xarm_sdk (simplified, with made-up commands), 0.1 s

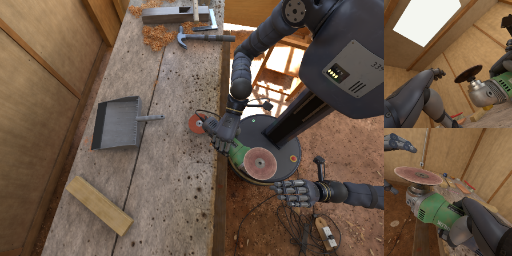R 437 -82 127, 19 40 -90, 93 23 29, 29, tips 23 23 122, 20 72 124, 4 62 123, -12 65 121, -28 70 109. L 439 98 193, 75 -61 -27, -25 13 -96, 96, tips 15 24 116, 21 -118 117, 4 -119 118, -12 -119 114, -28 -115 94. Camera 659 -17 793, -23 -31 -92, -77 63 -1
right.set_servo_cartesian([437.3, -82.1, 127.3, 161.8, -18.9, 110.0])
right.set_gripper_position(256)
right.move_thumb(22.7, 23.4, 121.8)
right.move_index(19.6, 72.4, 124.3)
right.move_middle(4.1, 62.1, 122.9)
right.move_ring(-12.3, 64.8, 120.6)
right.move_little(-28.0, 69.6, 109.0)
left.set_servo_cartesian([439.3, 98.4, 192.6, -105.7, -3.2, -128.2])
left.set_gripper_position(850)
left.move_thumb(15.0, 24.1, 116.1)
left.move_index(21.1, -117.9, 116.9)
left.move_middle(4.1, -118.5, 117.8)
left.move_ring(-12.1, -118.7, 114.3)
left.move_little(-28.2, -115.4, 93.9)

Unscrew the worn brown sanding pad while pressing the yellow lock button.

right.set_servo_cartesian([436.1, -82.8, 132.3, 161.8, -19.2, 110.2])
right.set_gripper_position(127)
right.move_thumb(21.8, 72.3, 96.9)
right.move_index(20.1, 42.0, 113.5)
right.move_middle(4.6, 54.6, 119.2)
right.move_ring(-12.3, 64.6, 120.5)
right.move_little(-26.9, 67.2, 109.0)
left.set_servo_cartesian([449.7, 89.5, 208.9, -120.2, -6.5, -136.7])
left.move_thumb(15.0, 24.3, 116.0)
left.move_index(21.0, -118.4, 116.8)
left.move_middle(3.8, -119.3, 117.6)
left.move_little(-28.0, -115.5, 93.9)
